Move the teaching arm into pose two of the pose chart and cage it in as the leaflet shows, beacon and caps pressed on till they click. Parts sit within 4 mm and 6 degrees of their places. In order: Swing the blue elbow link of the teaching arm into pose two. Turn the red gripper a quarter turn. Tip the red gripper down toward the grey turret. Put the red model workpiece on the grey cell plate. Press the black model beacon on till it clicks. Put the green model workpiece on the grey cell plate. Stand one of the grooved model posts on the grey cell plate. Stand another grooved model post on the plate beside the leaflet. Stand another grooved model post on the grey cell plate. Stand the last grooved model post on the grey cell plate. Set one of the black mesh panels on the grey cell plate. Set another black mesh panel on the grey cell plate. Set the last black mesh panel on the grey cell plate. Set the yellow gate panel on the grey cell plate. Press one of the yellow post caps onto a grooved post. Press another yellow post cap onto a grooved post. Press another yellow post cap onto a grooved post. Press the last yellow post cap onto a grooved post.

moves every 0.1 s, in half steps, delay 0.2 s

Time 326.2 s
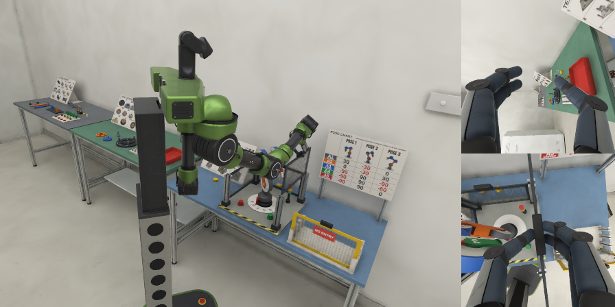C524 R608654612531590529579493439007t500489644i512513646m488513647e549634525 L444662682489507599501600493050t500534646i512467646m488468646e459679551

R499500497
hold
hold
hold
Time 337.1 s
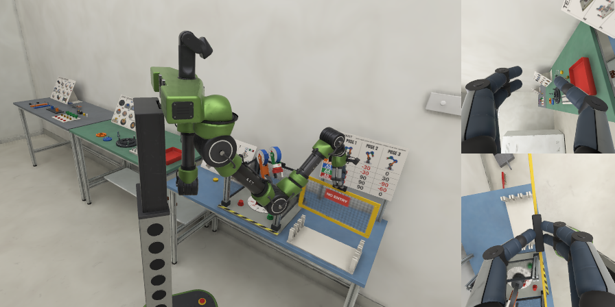C524 R632645515518596480433498426007t500488644i512512646m488512647e555653490 L444662682489507599501600493050t500534646i512467646m488468646e459679551

R492460414497520503500
R494474447
hold
R497492490
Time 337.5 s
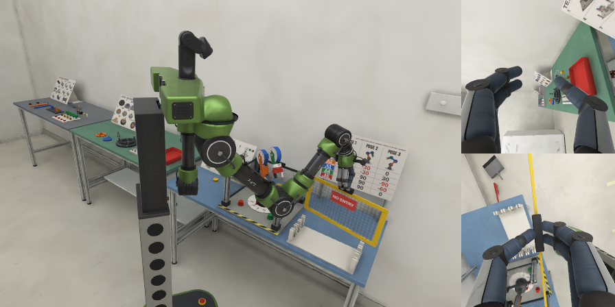C524 R631638500514596477425495434007t500488644i512512646m488512647e559652485 L444662681489507599501600493050t500534646i512467646m488468646e459679551

R498496495498502499500
hold
hold
hold
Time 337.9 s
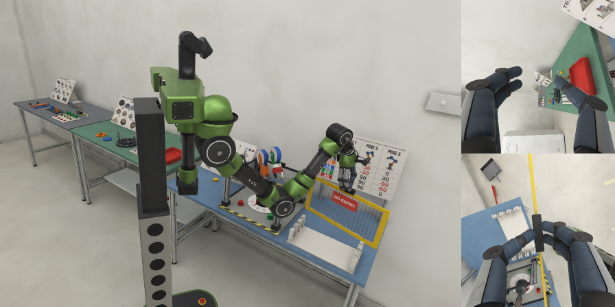C524 R631638499514596476424495435007t500488644i512512646m488512647e559651485 L444662682489507599501600493050t500534646i512467646m488468646e459679551

hold
hold
R497498501
hold
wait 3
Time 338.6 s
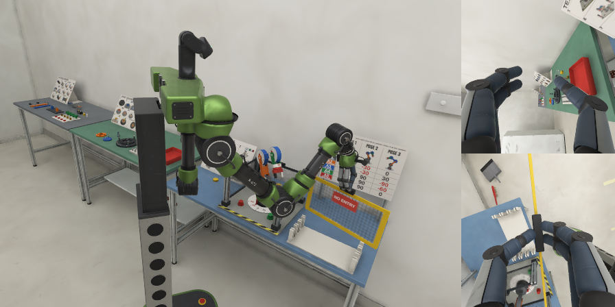C524 R631638499514596476424495435007t500488644i512512646m488512647e559651485 L444662681489507599501600493050t500534646i512467646m488468646e459679551

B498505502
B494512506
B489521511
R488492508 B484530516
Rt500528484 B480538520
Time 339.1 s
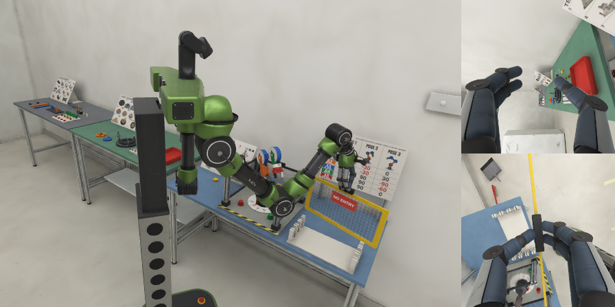C524 R630639502514596477425495434007t500488644i512512646m488512647e555651491 L441661683487507599500600493050t500534646i512467646m488468646e455679555

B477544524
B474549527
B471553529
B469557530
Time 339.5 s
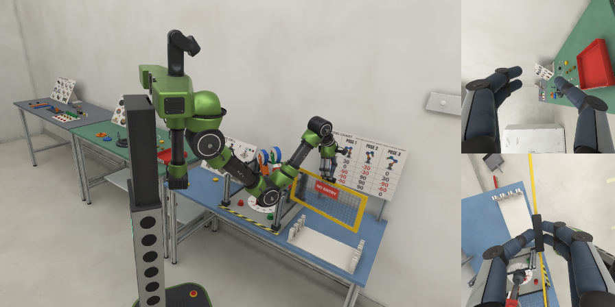C524 R614638528516596477429495430007t500488644i512512646m488512647e541651513 L413662696481507598501600493050t500534646i512467646m488468646e436679569

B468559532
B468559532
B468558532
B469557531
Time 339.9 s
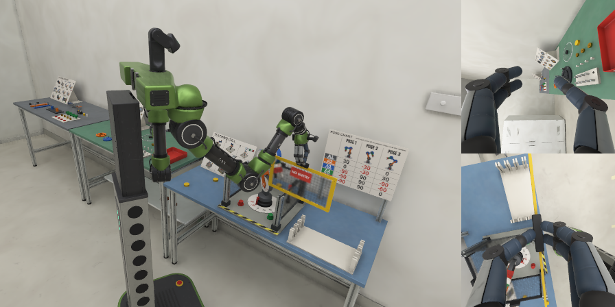C524 R590638562518596479436495423007t500488644i512512646m488512647e518651540 L375662709472507596502600493050t500534646i512467646m488468646e408679586

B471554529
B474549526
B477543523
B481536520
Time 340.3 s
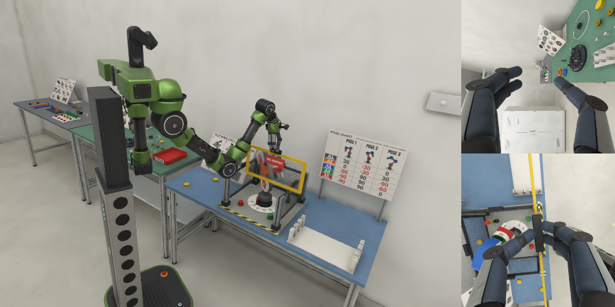C524 R563637593520596480443495418007t500488644i512512646m488512647e495651563 L335662720463508593503600493050t500534646i512467646m488468646e382679599

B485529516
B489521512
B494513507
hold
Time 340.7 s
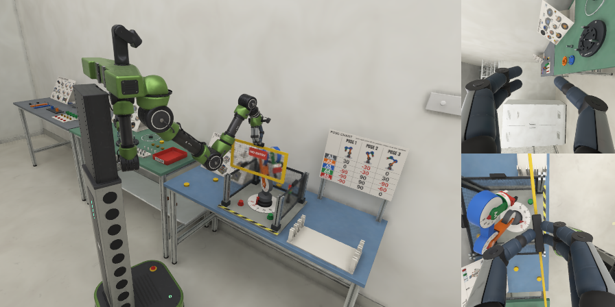C524 R546637610521596481448495415007t500488644i512512646m488512647e482651575 L311662724458507590503600493050t500534646i512467646m488468646e366679605

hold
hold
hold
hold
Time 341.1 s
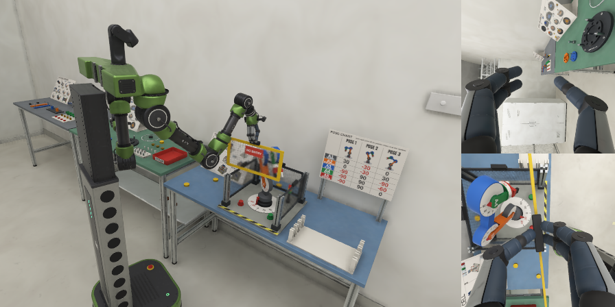C524 R544638612521596482449495414007t500488644i512512646m488512647e481651576 L309662725457507590503600493050t500534646i512467646m488468646e365679606

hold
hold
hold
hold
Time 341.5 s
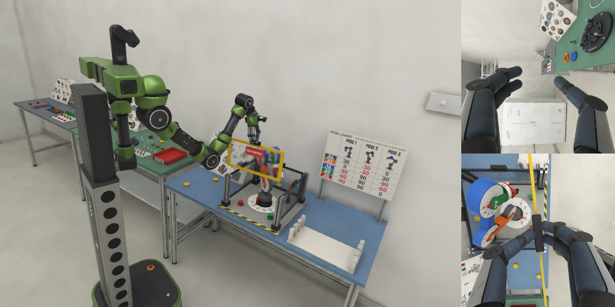C524 R544638612521596482449495414007t500488644i512512646m488512647e480651576 L308662724457507590503600493050t500534646i512467646m488468646e365679606

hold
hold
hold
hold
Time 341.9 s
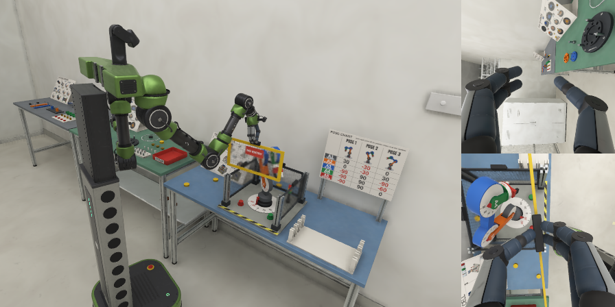C524 R544638612521596482449495414007t500488644i512512646m488512647e480651576 L309662724457507590503600493050t500534646i512467646m488468646e365679606

R500506484501504498500
R505516468501508498500
R507526449501514498500t500527485i500473485m500472484
R506532441499516502500
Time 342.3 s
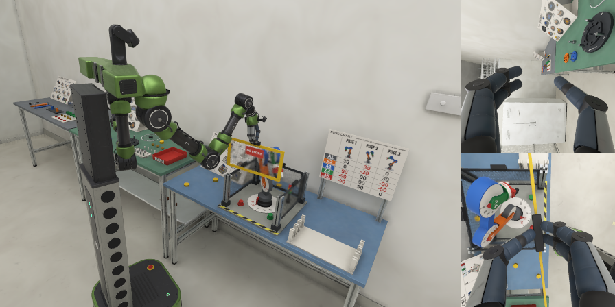C524 R544638611521596482448495415007t500488644i512512646m488512647e480652575 L309662725457507590503600493050t500534646i512467646m488468646e365679606

R503536448
R500534464498508503500
R501524480
R499512492
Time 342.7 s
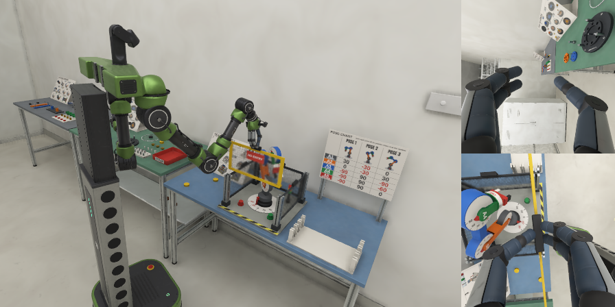C524 R545644603519596480442495419007t500488644i512512646m488512646e478656570 L309662724457507590503600493050t500534646i512467646m488468646e365679606

R498504496498502499500
hold
hold
hold
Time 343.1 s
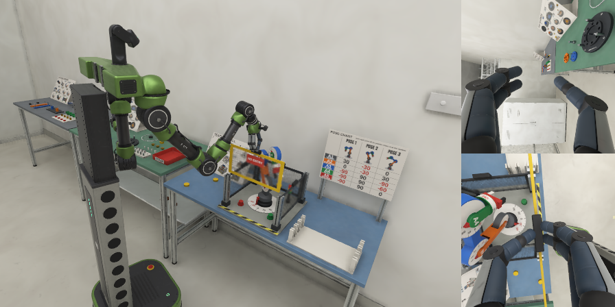C524 R546646602518596479441494420007t500488644i512512646m488512646e478657569 L309662724457507590503600493050t500534646i512467646m488468646e365679606

R498506499
R498514499
R498520499500498500500
R498520499
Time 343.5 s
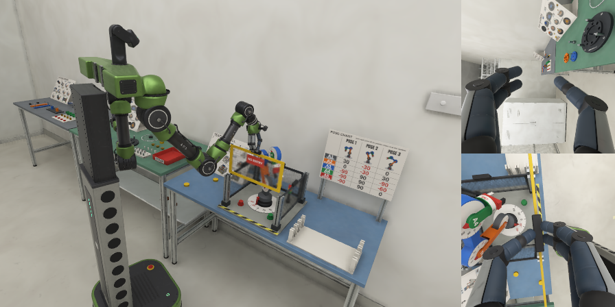C524 R545647602519596479441494420007t500488644i512512646m488512646e477658569 L309662724457507590503600493050t500534646i512467646m488468646e365679606

R498518499
R497516498
R497514498
R498512499
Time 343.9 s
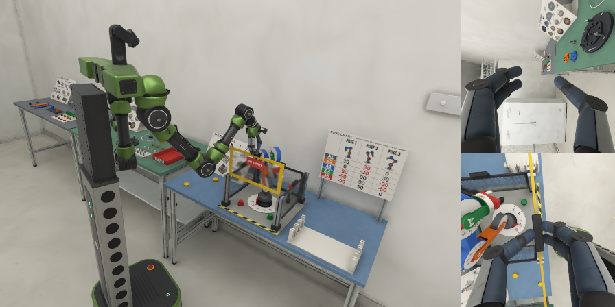C524 R546651602519596479441494419007t500488644i512512646m488512646e475659568 L309662724457507590503600493050t500534646i512467646m488468646e365679606

R498508499
hold
hold
hold
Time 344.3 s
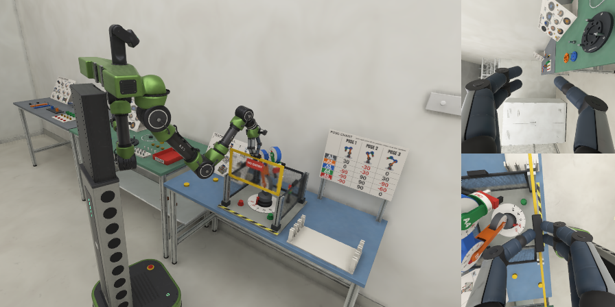C524 R546652602519596479441494419007t500488644i512512646m488512646e474660567 L309662724457507590503600493050t500534646i512467646m488468646e365679606

hold
R497520498
R498544499
R498570499
R498582499
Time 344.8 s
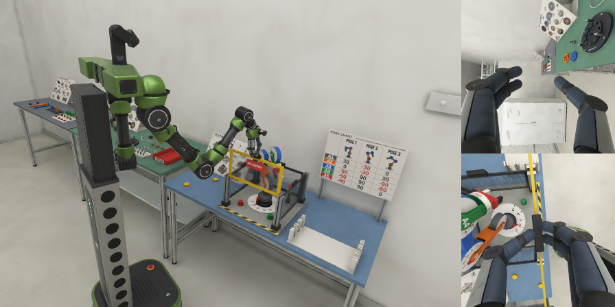C524 R545655602519596479441494419007t500488644i512512646m488512646e473662566 L309662724457507590503600493050t500534646i512467646m488468646e365679606

R497590498
R496594499
R497594500
R498594499
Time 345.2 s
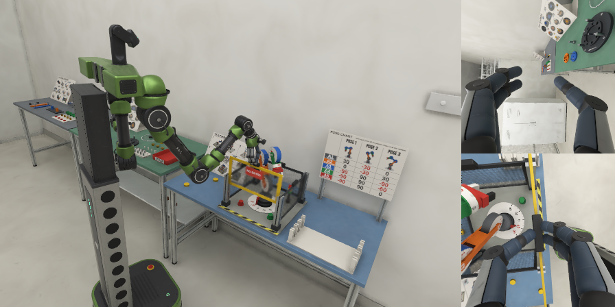C524 R545669602518596479441493419007t500488644i512512646m488512646e467667562 L309662724457507590503600493050t500534646i512467646m488468646e365679606

R498596499
R497594498
R497586498
R497574498
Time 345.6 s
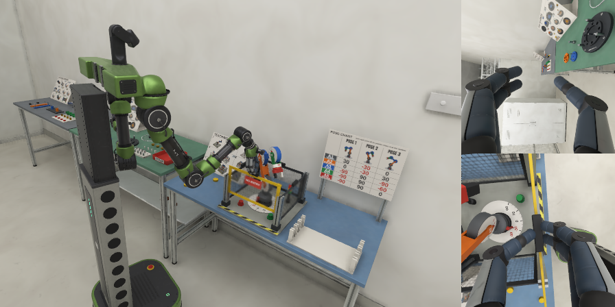C524 R546685602518596479441493419007t500488644i512512646m488512646e461671559 L309662724457507590503600493050t500534646i512467646m488468646e365679606

R498558499
R498542499
R498530499t500527486i500473484
R498524499
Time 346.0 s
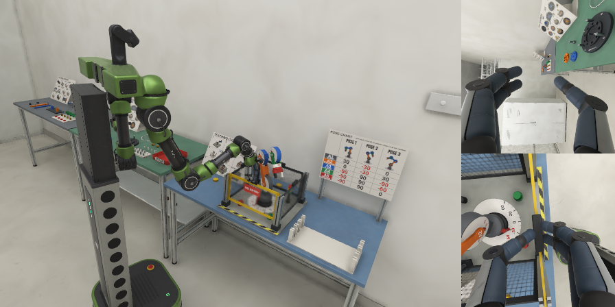C524 R545695602519596479441493419007t500488644i512512646m488512646e457673556 L309662724457507590503600493050t500534646i512467646m488468646e365679606

hold
hold
R498500499
hold
